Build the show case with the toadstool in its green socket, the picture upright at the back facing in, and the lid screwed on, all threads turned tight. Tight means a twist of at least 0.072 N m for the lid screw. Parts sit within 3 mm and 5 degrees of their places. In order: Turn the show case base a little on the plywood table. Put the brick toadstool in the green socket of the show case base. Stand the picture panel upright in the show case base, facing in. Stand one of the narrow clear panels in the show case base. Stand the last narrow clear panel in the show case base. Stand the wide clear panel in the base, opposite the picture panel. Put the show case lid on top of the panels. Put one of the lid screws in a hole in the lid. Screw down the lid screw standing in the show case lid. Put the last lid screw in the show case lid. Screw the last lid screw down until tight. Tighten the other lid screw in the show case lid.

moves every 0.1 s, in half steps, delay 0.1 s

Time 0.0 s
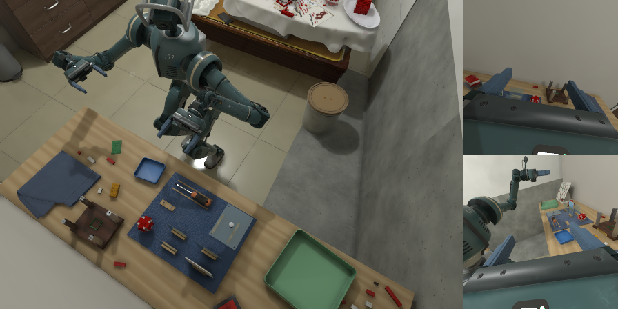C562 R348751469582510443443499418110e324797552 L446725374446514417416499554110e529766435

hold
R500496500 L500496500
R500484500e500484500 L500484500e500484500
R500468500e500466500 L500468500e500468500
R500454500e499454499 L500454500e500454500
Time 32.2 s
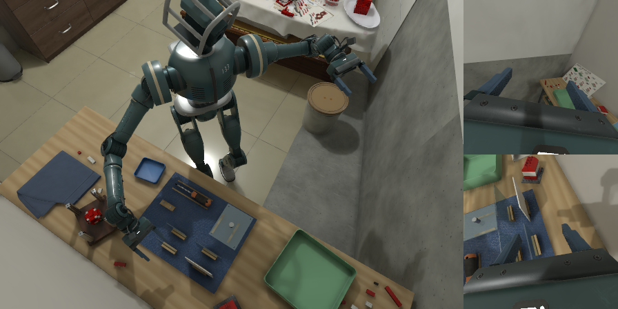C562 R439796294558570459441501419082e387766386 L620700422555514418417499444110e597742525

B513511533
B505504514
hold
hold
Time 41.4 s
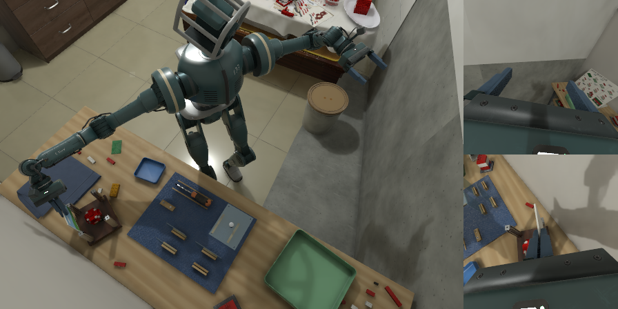C562 R338783329540571442418500443002e364759416 L629700432561514422422499438110e598742531

R499556501
R500562500
R499562499
R499556499
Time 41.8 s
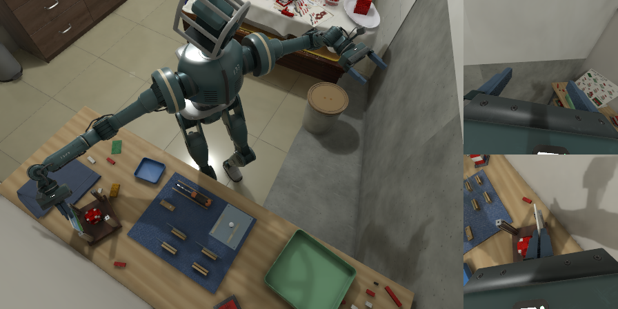C562 R338795329540570441417500444002e365763417 L629700432561514422422499438110e598742531

R497548500
R499536499
R499524499
R500512500
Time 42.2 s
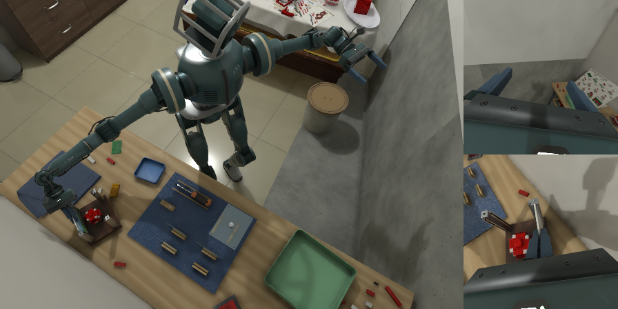C562 R338805329540570442417500444002e367765415 L629700432561514422422499438110e598742531

hold
hold
hold
R497502500500500500526
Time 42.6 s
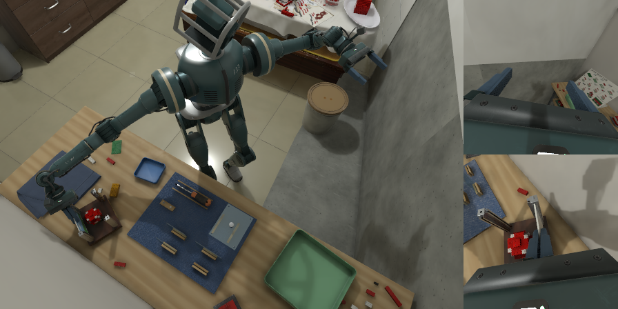C562 R338806329540570441417500444002e367765416 L629700432561514422422499438110e598742531

hold
hold
hold
hold
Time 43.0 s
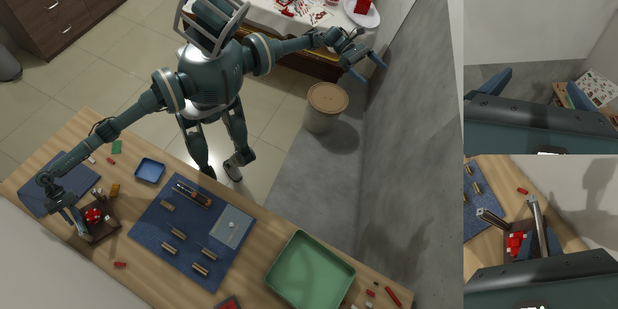C562 R338806329540571442418500443028e367765415 L629700432561514422422499438110e598742531

hold
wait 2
R503480500
R503460500
R510444498501498501500e495492506
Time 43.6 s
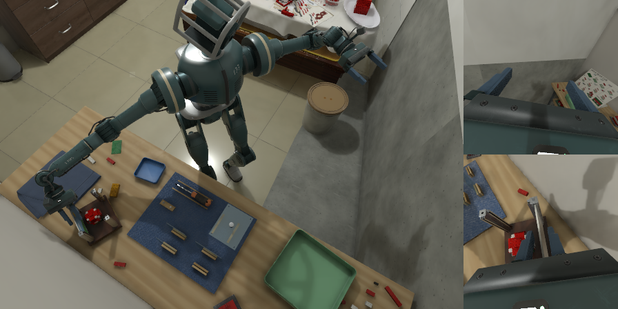C562 R338802329540570441417500444028e366764416 L629700432561514422422499438110e598742531

R520440496e496496504
R539450492501494501500
R557468489503492503500
R576486484506490502500
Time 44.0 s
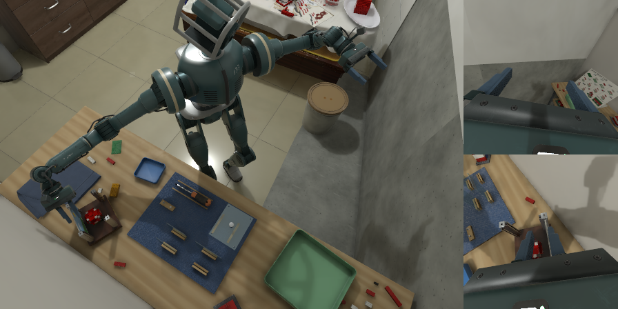C562 R345792327541572444419500441028e366764418 L629700432562514422422499438110e598742531

R590496480507488504500
R599502478506486505500
R605502478506486505500
R606504479506486505500
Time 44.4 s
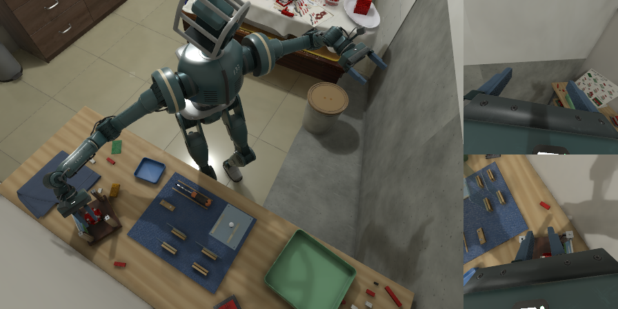C562 R366791322543576452425500433028e367766417 L629700432562514422422499438110e598742531

R605506478506486505500
R606508477506484505500e507496471
R605510475506486505500e509494465
R603510477507486507500e509488463
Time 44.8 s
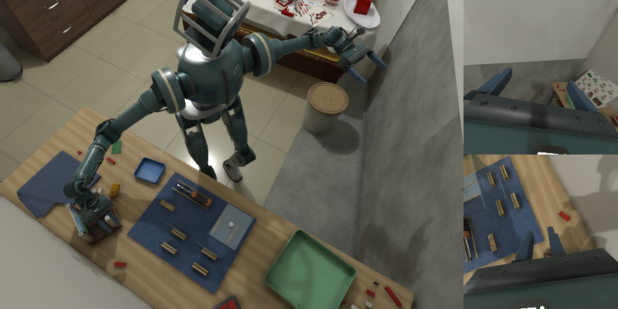C562 R388793317544580460433500426028e368765412 L629700432562514422422499438110e598742531

R605512478507486507500
R603510477505486507500
R603510477505486507500
R598510477505486507500e524482443
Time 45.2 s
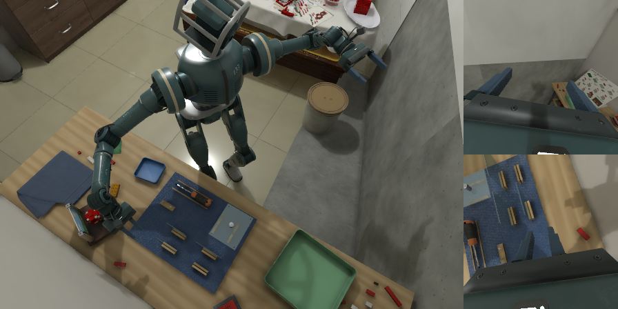C562 R411795312543584468441500419028e370760402 L629700432562514422422499438110e598742531

R589508478503488505500e534498447
R571506483502490504500
R549504487501492501500
R525502493
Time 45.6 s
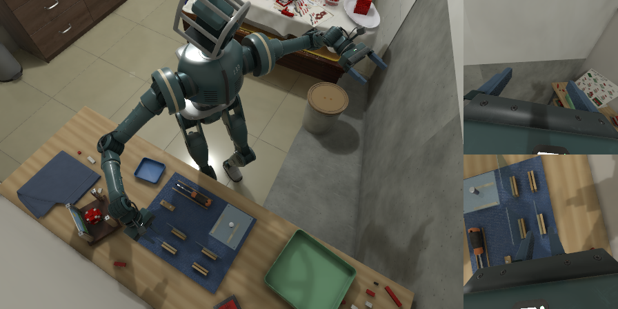C562 R427797309542587474448500415028e377761393 L629700432562514422422499438110e598742531

R508500497500500500500
hold
R500500500500500500500
R500502500
R504514496
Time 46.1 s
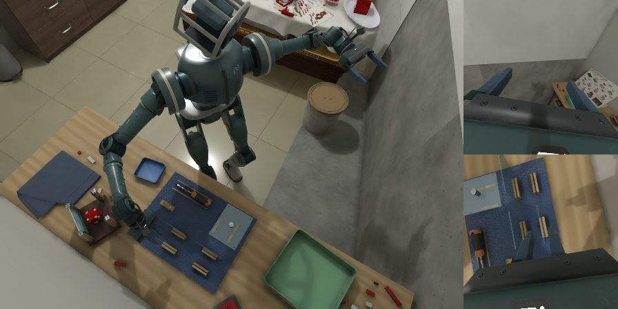C562 R428797308542587474448500415028e378761392 L629700432561514422422499438110e598742531

R509526492
R516538488
R519542488
R518538489
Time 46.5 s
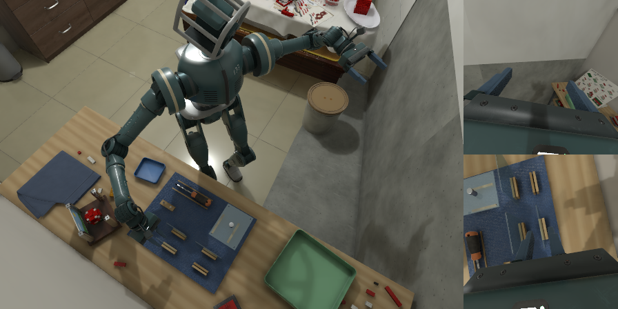C562 R430803307542587474448500415028e381764391 L629700432561514422422499438110e598742531

R511528491
R508520494
R507516495
R505510497
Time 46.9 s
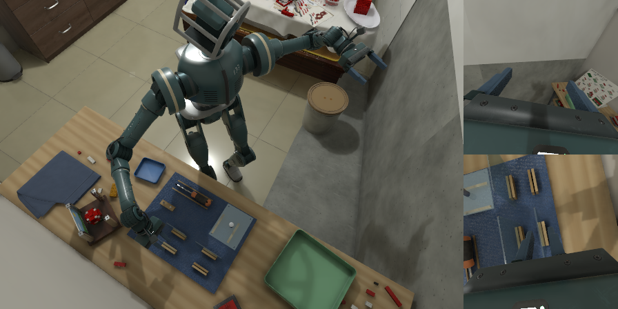C562 R433809305542587474448500415028e384767390 L629700432561514422422499438110e598742531

hold
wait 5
R499498499
hold
hold
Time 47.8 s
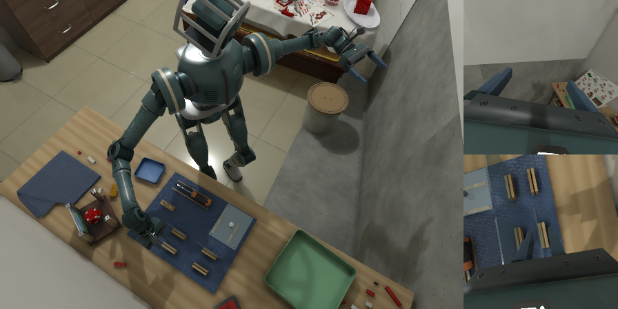C562 R433809305542587474448500415028e384767389 L629700432561514422422499438110e598742531

hold
R500500500501500499472
hold
hold
hold
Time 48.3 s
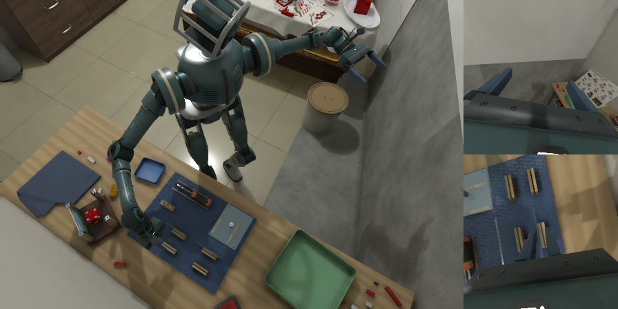C562 R433809305543587475448501415010e384767389 L629700432561514422422499438110e598742531

hold
hold
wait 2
R500492500
R500482500
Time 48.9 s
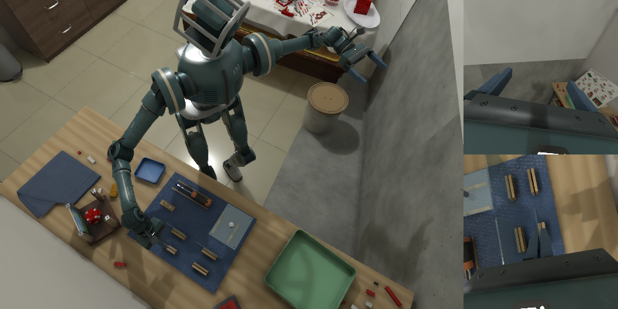C562 R433809305543587475448501415002e384767389 L629700432561514422422499438110e598742531

R500468500
R500456500
R499436501
R499418501e494474489
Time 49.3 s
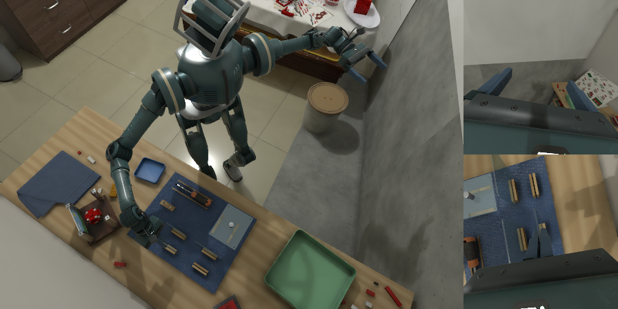C562 R433801305543587474448501415002e382763388 L629700432561514422422499438110e598742531

R500408500e498474485
R500412500e500472482
R500430500
R500452500
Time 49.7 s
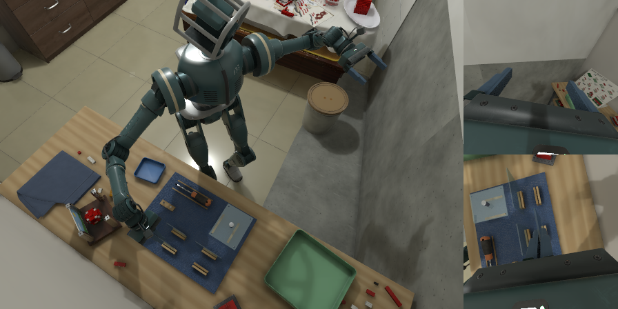C562 R433783304543587474448500415002e382757385 L629700432561514422422499438110e598742531

R500476500500500500500
hold
hold
hold
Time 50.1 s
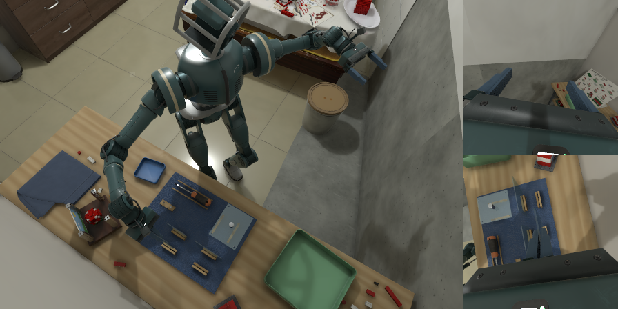C562 R433778304543587474448500415002e382756384 L629700432561514422422499438110e598742531

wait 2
B503504500
B509510500
B516518500
B521525500
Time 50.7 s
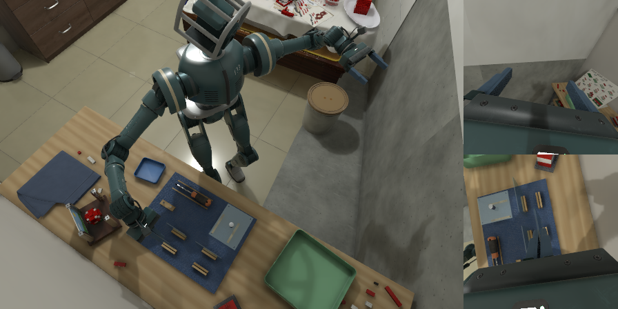C562 R436778304543586474448501415002e387756383 L632700431562514422422499438110e603742529

B525530499
B528532499
B529533500
B529533500
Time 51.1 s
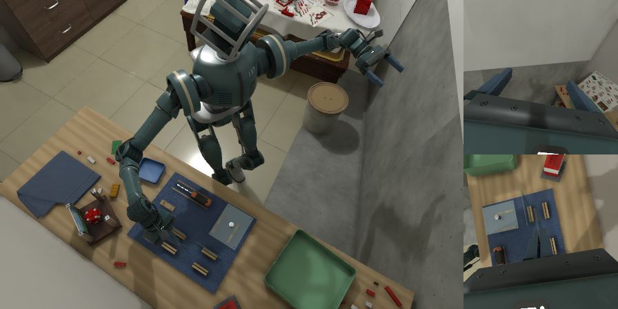C562 R453778300543587474448500415002e404756379 L649700428561514422422499438110e621742526

B526530500
B522525500
R499500501 B516519500
B510512499
